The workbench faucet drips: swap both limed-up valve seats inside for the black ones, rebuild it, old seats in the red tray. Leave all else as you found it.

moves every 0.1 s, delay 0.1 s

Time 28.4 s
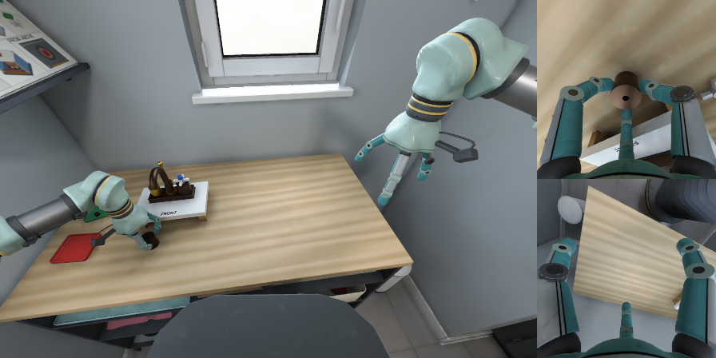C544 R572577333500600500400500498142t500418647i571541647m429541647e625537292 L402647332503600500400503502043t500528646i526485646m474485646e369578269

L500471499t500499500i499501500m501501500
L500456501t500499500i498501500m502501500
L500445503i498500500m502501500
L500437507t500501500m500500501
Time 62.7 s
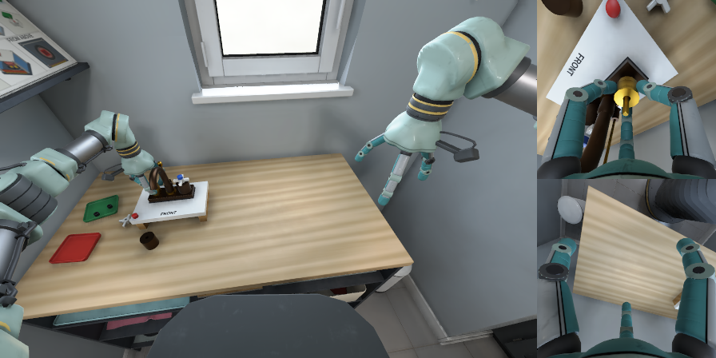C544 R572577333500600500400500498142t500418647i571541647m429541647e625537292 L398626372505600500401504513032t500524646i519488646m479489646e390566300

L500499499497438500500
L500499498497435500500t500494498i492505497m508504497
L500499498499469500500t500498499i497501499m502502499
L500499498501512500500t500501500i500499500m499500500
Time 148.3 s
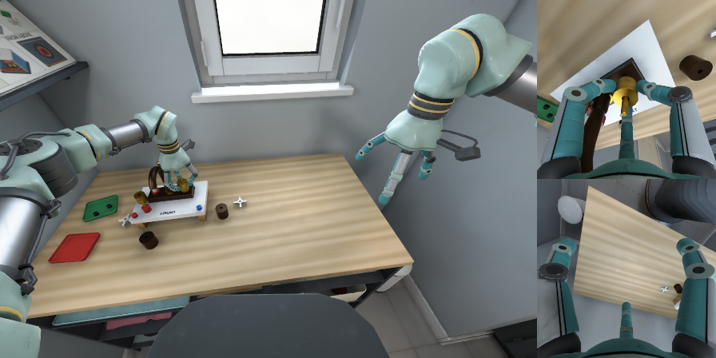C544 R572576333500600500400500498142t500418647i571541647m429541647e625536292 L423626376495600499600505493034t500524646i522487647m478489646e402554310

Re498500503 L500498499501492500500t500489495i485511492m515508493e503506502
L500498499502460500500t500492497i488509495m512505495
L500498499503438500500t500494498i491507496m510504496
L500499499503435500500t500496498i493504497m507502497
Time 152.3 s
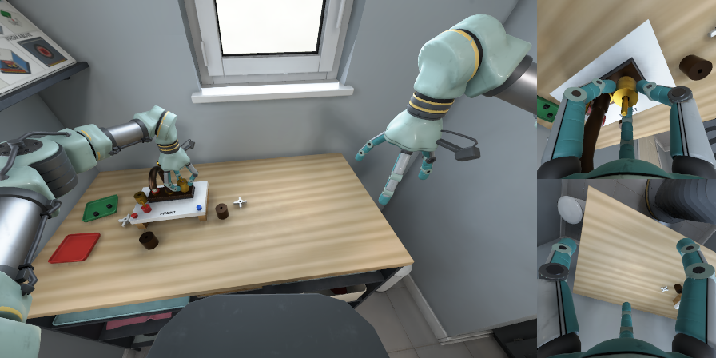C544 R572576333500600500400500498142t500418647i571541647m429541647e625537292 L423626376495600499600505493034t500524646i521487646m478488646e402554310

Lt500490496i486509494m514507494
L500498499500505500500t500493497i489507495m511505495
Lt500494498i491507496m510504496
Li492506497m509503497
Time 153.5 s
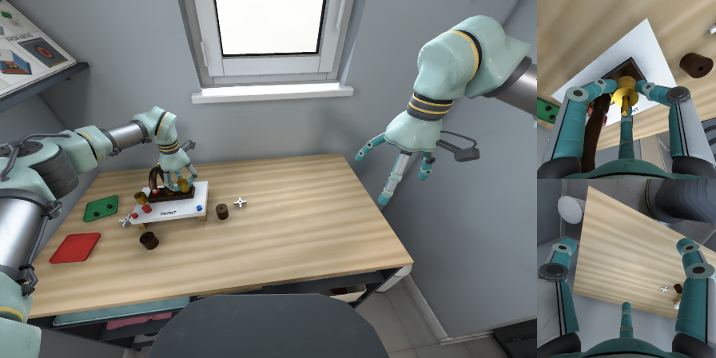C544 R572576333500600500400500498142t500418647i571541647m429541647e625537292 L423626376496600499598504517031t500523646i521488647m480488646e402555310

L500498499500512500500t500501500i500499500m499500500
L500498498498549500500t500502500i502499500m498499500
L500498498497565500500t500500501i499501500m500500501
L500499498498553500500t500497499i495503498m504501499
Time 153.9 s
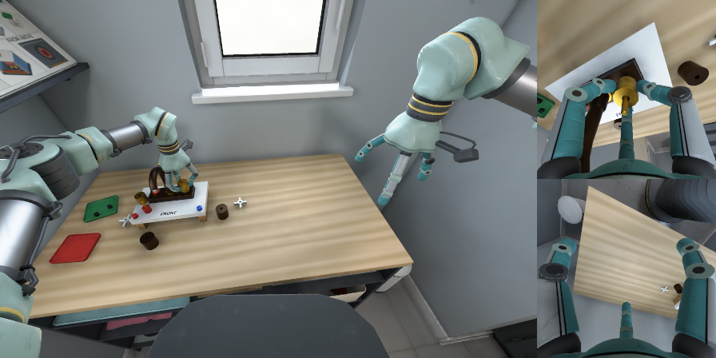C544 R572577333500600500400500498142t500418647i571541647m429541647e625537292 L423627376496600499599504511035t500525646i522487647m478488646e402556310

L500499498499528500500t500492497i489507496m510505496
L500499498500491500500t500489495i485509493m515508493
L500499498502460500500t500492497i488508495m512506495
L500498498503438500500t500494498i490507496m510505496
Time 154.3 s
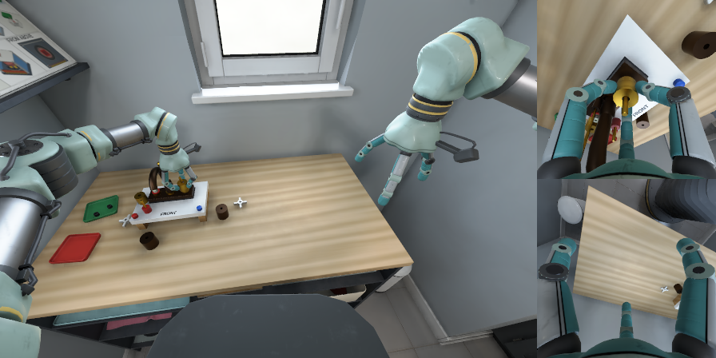C544 R572577333500600500400500498142t500418647i571541647m429541647e625537292 L423627376495600499599504491030t500523646i520488646m480489646e402555310

L500498498503435500500t500496498i493504497m507504497
L500498499501469500500t500498499i497501499m502501499
L500498499499512500500t500501500i500499500m499500500
L500498499498549500500t500502500i501499500m498499500
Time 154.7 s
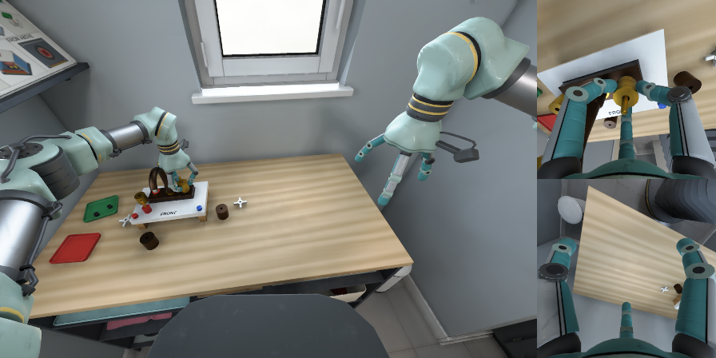C544 R572577333500600500400500498142t500418647i571541647m429541647e625537292 L423627376496600499594504533032t500524646i522488647m479488646e402556310

L500498498498564500500t500500501i498501499m501500500
L500499498498552500500t500495499i492505497m508504498
L500499498499528500500t500490496i485509493m514507494
L500499499500492500500t500488495i484510492m516509492
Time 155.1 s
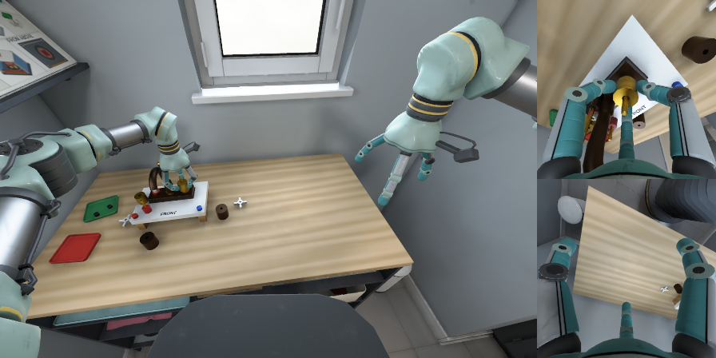C544 R572577333500600500400500498142t500418647i571541647m429541647e625537292 L423626376495600499598505479031t500523646i520487646m480489646e402554310

L500499499502460500500t500492496i487509494m512506494e504510502
L500498498503438500500t500493497i489508495m511505495
L500498498503435500500t500496499i493505498m507503498
L500498498502469500500t500498499i498501499m502501499
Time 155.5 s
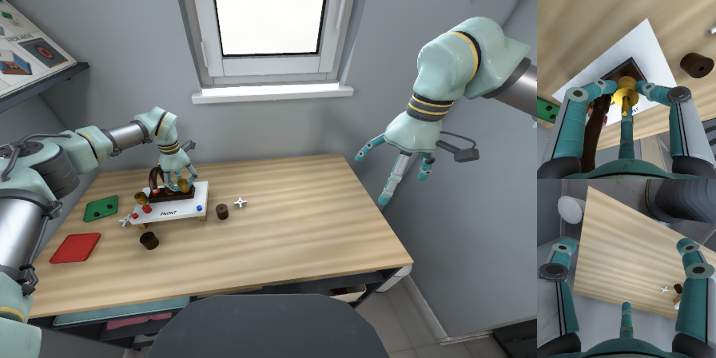C544 R572577333500600500400500498142t500418647i571541647m429541647e625537292 L423626376496600499598505517030t500523646i521488646m480489646e402555310

L500498499500512500500t500501500i500499500m499500500
L500499499498549500500t500502500i501499500m498499500
L500499499497564500500t500500501i498502499m501500500
L500498499498552500500t500496499i494504498m506502498
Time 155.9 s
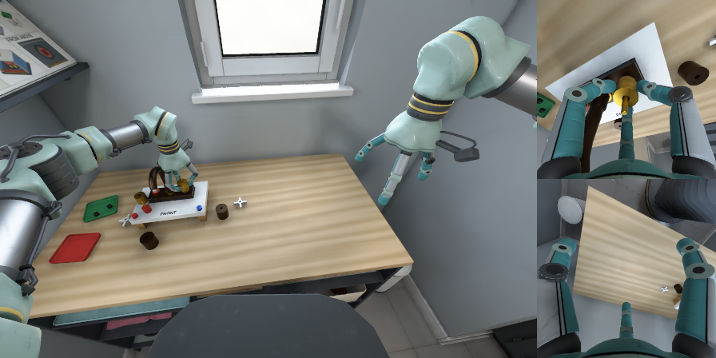C544 R572576333500600500400500498142t500418647i571541647m429541647e625537292 L423626376495600499599505511034t500525646i522487647m478488646e402556310

L500498498499528500500t500492497i489507495m511505496
L500498498500492500500t500492497i489507495m512506495
L500498498502460500500t500494498m511505496
L500498498503438500500i491506496m510505496
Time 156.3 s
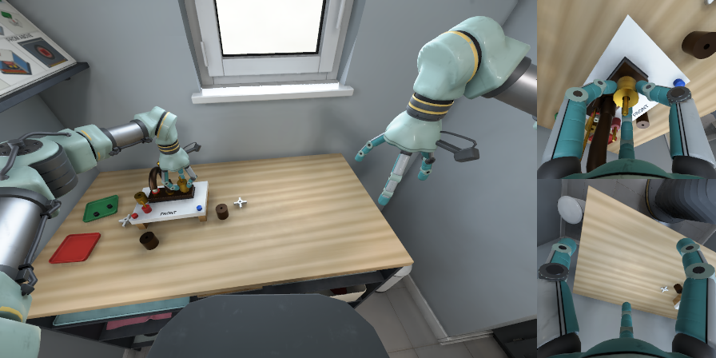C544 R572576333500600500400500498142t500418647i571541647m429541647e625537292 L423626376495600499599505491031t500523646i520488646m480489646e402555310

L500498498503435500500t500496498i493504497m507504497
L501498498501469500500t500498499i497501499m502501499
L500498499499512500500t500501500i500499500m499500500
L501498499498549500500t500502500i501499500m498499500
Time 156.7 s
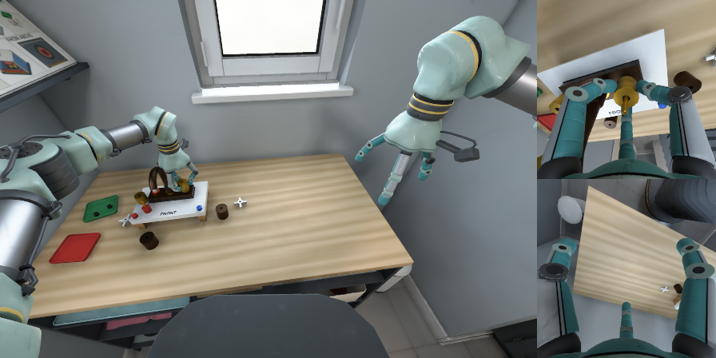C544 R572576333500600500400500498142t500418647i571541647m429541647e625537292 L423626376496600499594504533033t500524646i521487646m479489646e402555310

L500498499498565499500t500500501i499501499m501500500
L500499498498553499500t500496499i494504498m507503498
L500499498499528500500t500491497i488507495m512506495
L500499498501491500500t500491496i487508494m514506494
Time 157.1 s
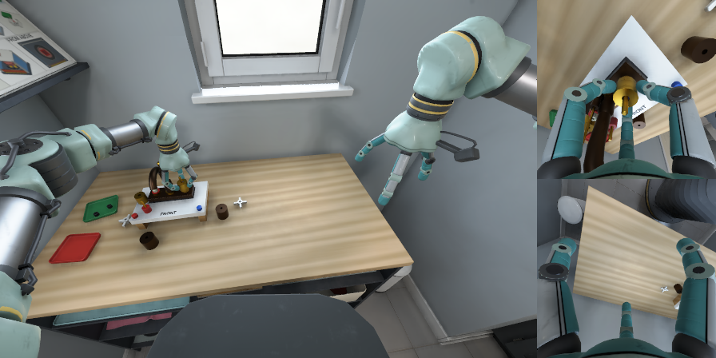C544 R572576333500600500400500498142t500418647i571541647m429541647e625537292 L423626376496600499598504479031t500523646i521487646m479490646e402554310

L500499499502460500500t500494498i490507496m511504496
L500498498503438500500m510504496
L500498499503435500500t500496498i492505497m507503497e504512503
L500499499501469500500t500498499i497501499m502501499
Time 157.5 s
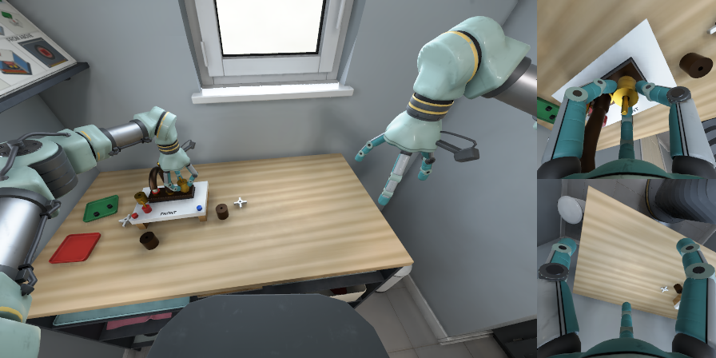C544 R572576333500600500400500498142t500418647i571541647m429541647e625537292 L423626376496600499598504517031t500523646i521488646m480489646e402554310

L500499499499512500500t500501500i500499500m499500500
L500498498498549500500t500502500i501499500m498499500
L500499498497564500500t500501500i499501499m501499500
L500498498498552500500t500496499i494504498m506502498
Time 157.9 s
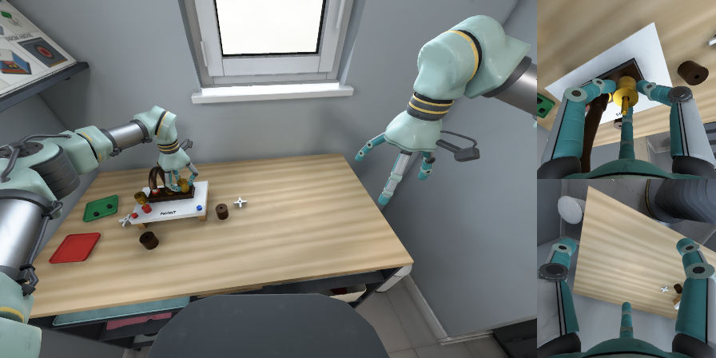C544 R572576333500600500400500498142t500418647i571541647m429541647e625537292 L423626376496600499600504502035t500525646i522487646m478488646e402555310

L500499498499528500500t500492498i489507496m511505496
L500498498501492500500t500489496i485510493m515508493
L500498498502460500500
L500498498503438500500m514507494
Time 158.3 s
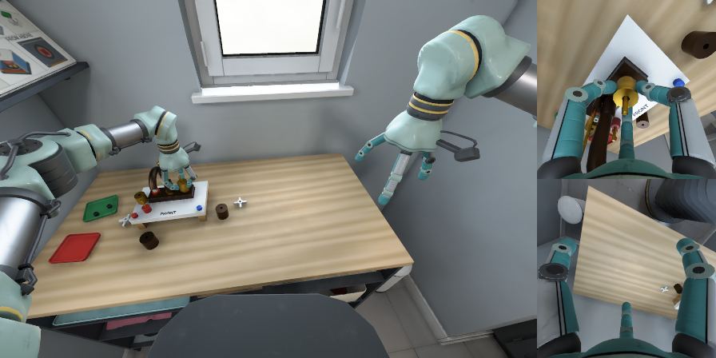C544 R572576333500600500400500498142t500418647i571541647m429541647e625537292 L423626376496600499599504491031t500523646i520488646m480489645e402554310

L500498499503435500500t500493498i490506496m510505496
L500498499501469500500t500498499i496502499m503502499
L500498499500512500500t500501500i500499500m499500500
L500499499498549500500t500502500i501499500m498499500
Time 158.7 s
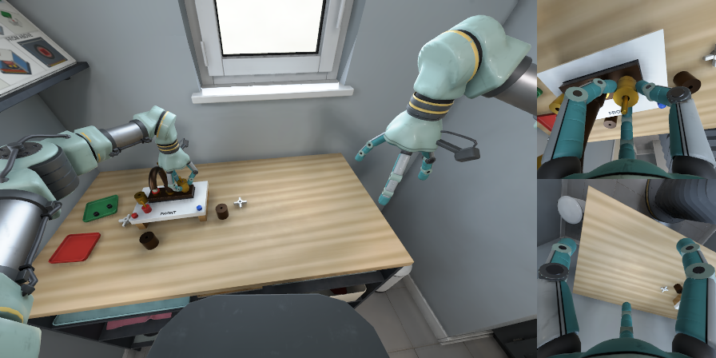C544 R572576333500600500400500498142t500418647i571541647m429541647e625537292 L423626376496600499594504533033t500524646i521487646m479489646e402555310

L500499498498564500500t500499500i498502499m501499500
L500499498498553500500t500495499i493505497m507502498
Lt500491497i488508495m512506496
Lt500489496i485510493m515508494
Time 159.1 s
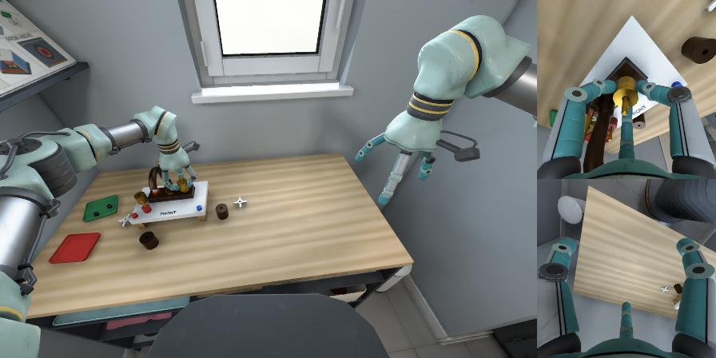C544 R572576333500600500400500498142t500418647i571541647m429541647e625537292 L423626376495600500597504478032t500523646i521487646m479489646e402554310

Lt500492497i488508495m512505496
Lt500494498i490507496m510504497
Li491506497m509503497
Lt500495498i492506497m508502497
Lt500496498i493505497m507501497
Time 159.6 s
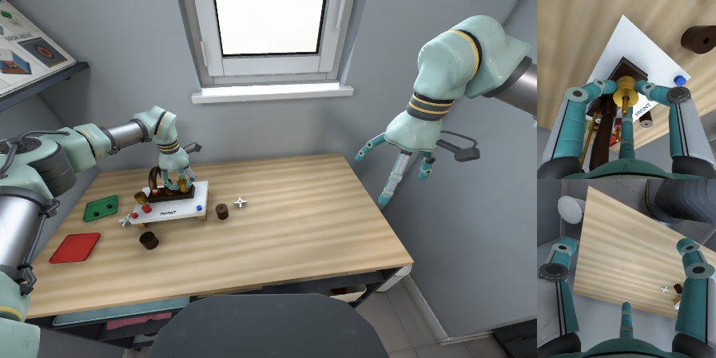C544 R572576333500600500400500498142t500418647i571541647m429541647e625537292 L423626376495600500596504474031t500523646i521487647m479490646e402554310

L500499499500496500500t500497499i495504498m505501498
L500499499501477500500
L500499498502455500500t500496499i493505497m507502498
L500499498503437500500
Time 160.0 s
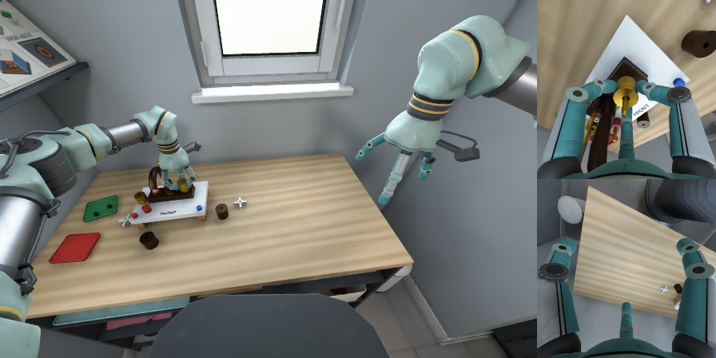C544 R572576333500600500400500498142t500418647i571541647m429541647e625537292 L423626376495600499599504484032t500524646i521488647m479488646e402554310

L500499498503434500500t500497499i494502498m504503498
L500499498501469500500t500499500i498500500m501502500
L500499498499512500500t500501500i500499500m499500500
L500499498498549500500t500503500i501498500m497500500
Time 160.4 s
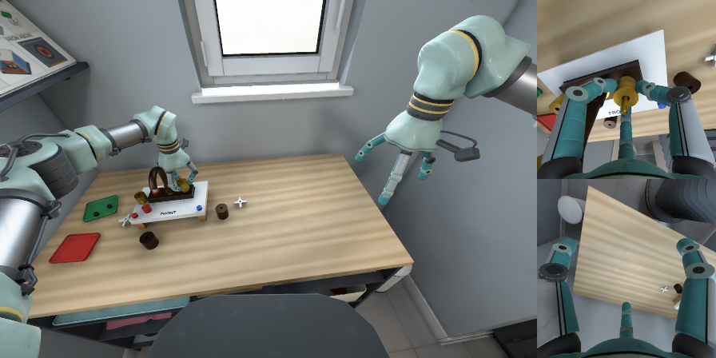C544 R572576333500600500400500498142t500418647i571541647m429541647e625537292 L423626376496600499594504533033t500524646i522488647m479487646e402555310

L500499498497564500500t500499500i498500500m501501500
L500498499498552500500t500499500i498501499m501501500
L500498499499528500500t500494499i492505497m507504498
Re499500502 L500498499501492500500t500491496i487508494m512507495e503506502
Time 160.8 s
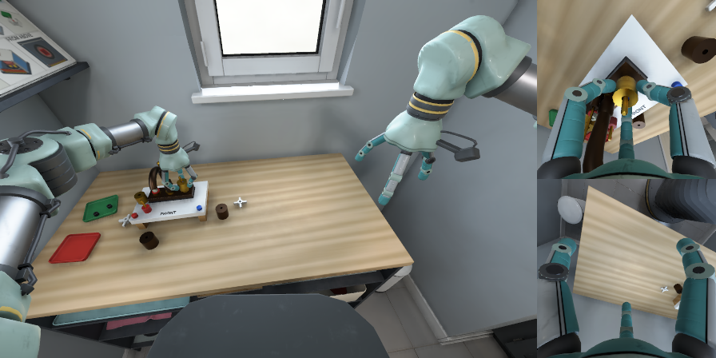C544 R572576333500600500400500498142t500418647i571541647m429541647e625537292 L423626376495600499598504479033t500524646i521487647m479489646e402553310

L500498498502460500500t500493497i491506496m509504496
L500498498503438500500t500496498i494504497m507503497
L500498498503435500500t500498499i495502498m504502498
L500498499502469500500t500499500i498500500m501501500
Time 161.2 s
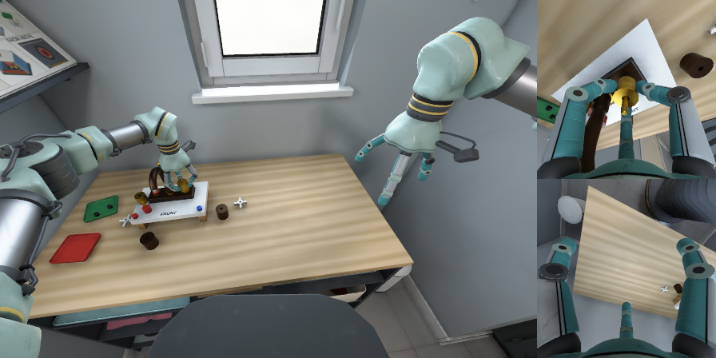C544 R572577333500600500400500498142t500418647i571541647m429541647e625537292 L423627376496600499596504526031t500524646i522489646m480488646e402556310

L500498499500512500500t500501500i500499500m499500500
L500498498498549500500t500502500i501499500m498499500
L500498498497565500500t500500501i499500499m500500501
L500498499498553500500t500499500i498502499m502500500
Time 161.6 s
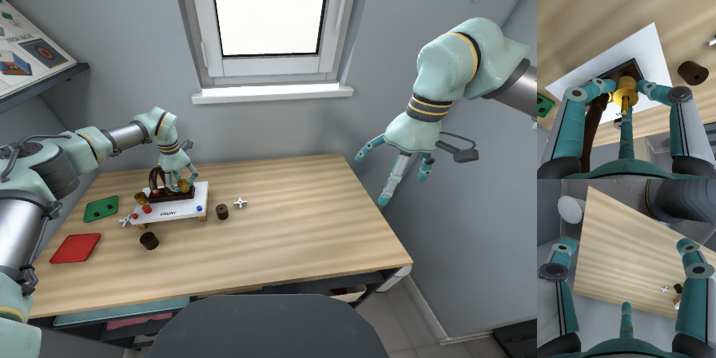C544 R572577333500600500400500498142t500418647i571541647m429541647e625537292 L423626376495600499600505502035t500525646i522487647m478487646e402555310

L500499499499528500500t500494498i491505497m508505497
L500499498500491500500t500490495i486508494m513508493
L500499498502460500500t500491496m513507494
L500498498503438500500t500493498i490506496m511505496
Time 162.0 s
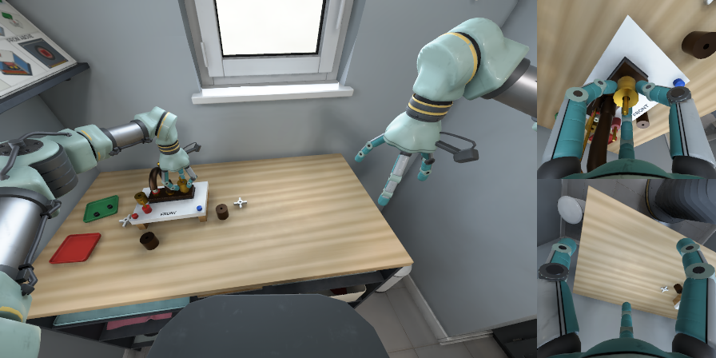C544 R572577333500600500400500498142t500418647i571541647m429541647e625538292 L423626376495600499599505485030t500523646i520488646m480489646e402554310

L500498498503435500500t500495498i492504497m507504497
L500498498501469500500t500498499i497501499m502502499
L500498498499512500500t500501500i500499500m499500500
L500498499498549500500t500502500i501499500m498499500
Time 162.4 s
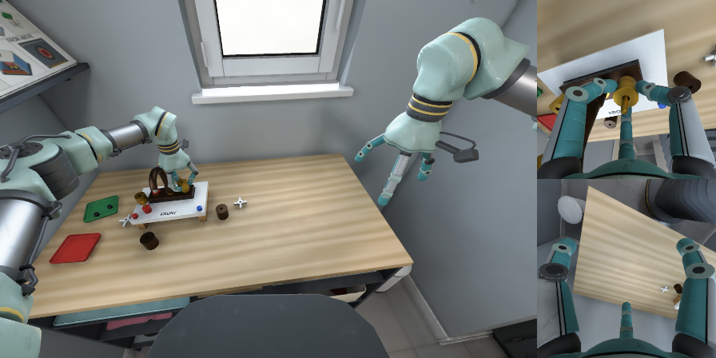C544 R572577333500600500400500498142t500418647i571541647m429541647e625537292 L423626376496600499593504537032t500524646i521488646m480488646e402556310

L500498499497564500500t500500501i498501499m501501499
L500499498498552499500t500494498i492506497m509504497
L500499498499528500500t500489496i486508494m514508494
L500499498501493500500t500488495i484510492m517509493
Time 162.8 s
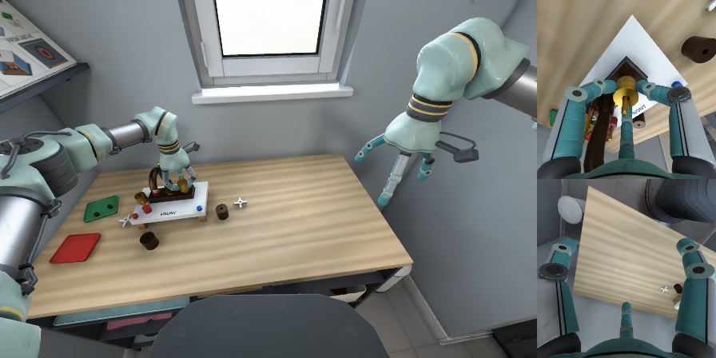C544 R572577333500600500400500498142t500418647i571541647m429541647e625537292 L423626376496600499598504479030t500523646i520488646m480489646e402554310

L500498499502463500500m516508493e503508501
L500498498503442500500
L500498499503436500500
L500495499502450500500
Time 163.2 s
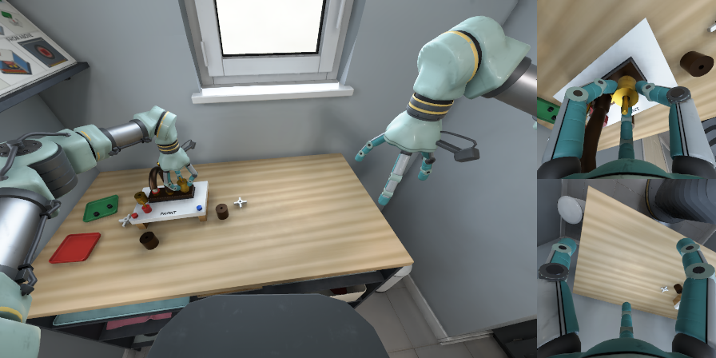C544 R572576333500600500400500498142t500418647i571541647m429541647e625537292 L423625376496600499597504523030t500523646i521489646m481489646e402555310

L500493499
hold
hold
hold
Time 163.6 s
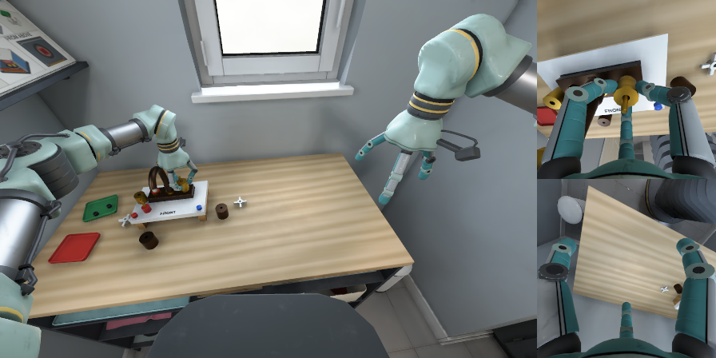C544 R572576333500600500400500498142t500418647i571541647m429541647e625537291 L423625375496600499588504547030t500523646i521489646m481489646e402555310

Li483508492
hold
hold
Lt500494498i491504497m508505497
L501496499t500500499i501500500m501500500
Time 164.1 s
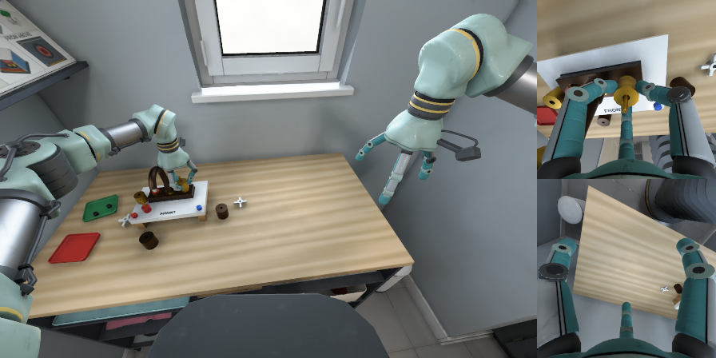C544 R572576333500600500400500498142t500418647i571541647m429541647e625537291 L423625375496600499588504548030t500523646i520489646m481489646e402555309

L501496499500501500500t500501500i502500500m499499500
L501498498500505500500t500503500i503499499m499499499
L500500498499522500500m499499499
L500503498498542500500
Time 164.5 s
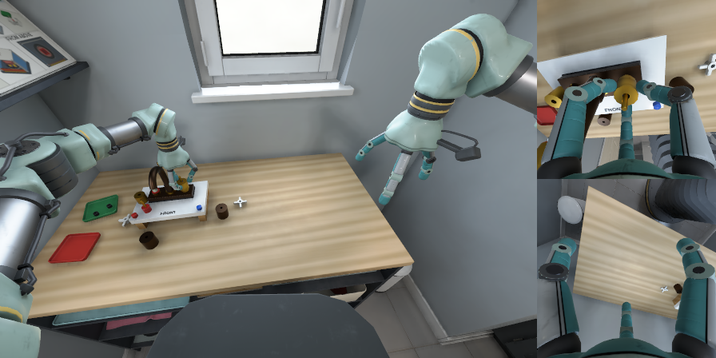C544 R572576333500600500400500498142t500418647i571541647m429541647e625537292 L423624376496600499589504546035t500526646i523488646m478488646e402555310

L500503498497559500500
L500503498497564500500t500497501i498500501m501501501
L500501498498549500500t500498500i497501500m504502499
L500500498499526500500t500493497i491505497m510506496
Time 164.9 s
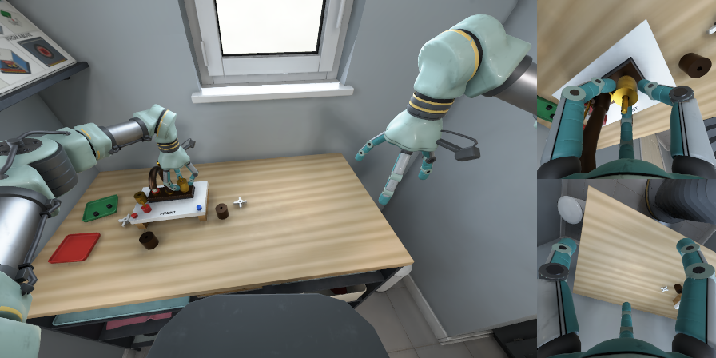C544 R572576333500600500400500498142t500418647i571541647m429541647e625537292 L423625376496600499600504500036t500526646i523487646m478487646e402554310

L500499498501490500500t500488495i485508493m516509492
L500499498502459500500t500492497i489507495m513506495
L500498498503438500500t500494498i491505496m511505496
L500498499503435500500t500496498i492504497m508504497
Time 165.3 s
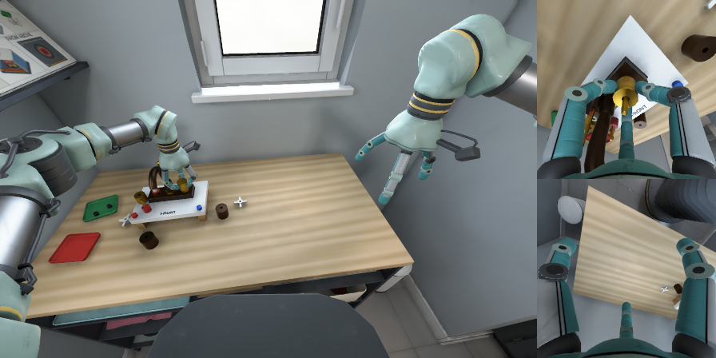C544 R572576333500600500400500498142t500418647i571541647m429541647e625537292 L423625376495600499600505499030t500523645i521489646m480489646e402554310

L500498499501469500500t500498499i497501499m502502499
L500498499500512500500t500501500i500499500m499500500
L500498498498549500500t500502500i501498500m498499500
L500498498498564500500t500501501i499500500m501500500
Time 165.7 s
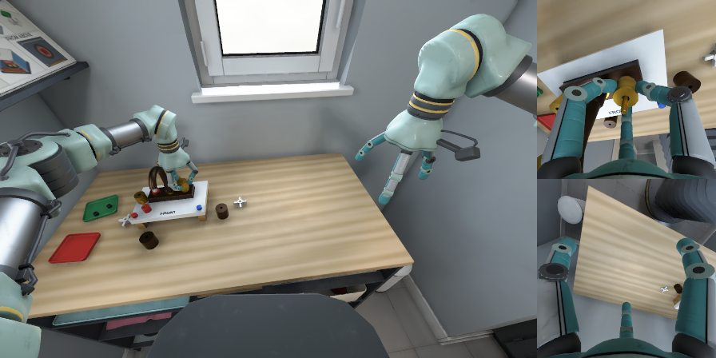C544 R572576333500600500400500498142t500418647i571541647m429541647e625537292 L423625376496600499596504527033t500524646i522488646m479488646e402554310

L499498498498552500500t500497499i494503498m506503498
L500498499499528500500t500492498i489506496m511506496
L500498499500492500500t500489496i484509493m516509493
Re499500502 L500498498502460500500t500491497i488506495m512507495e503509502
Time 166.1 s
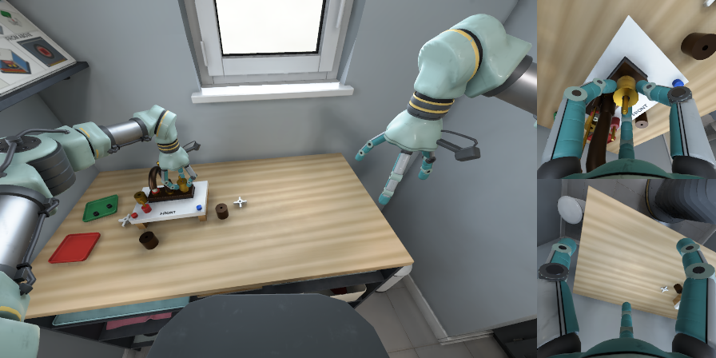C544 R572576333500600500400500498142t500418647i571541647m429541647e625537292 L423625376495600499597504478031t500523646i521488646m480489646e402553310

L500498498503438500500t500494498i490505496m510505496
L500498498503435500500t500495498i493503497m507504497
L500498498501469500500t500498499i498501499m503501499
L500499498500512500500t500501500i501500500m499500500
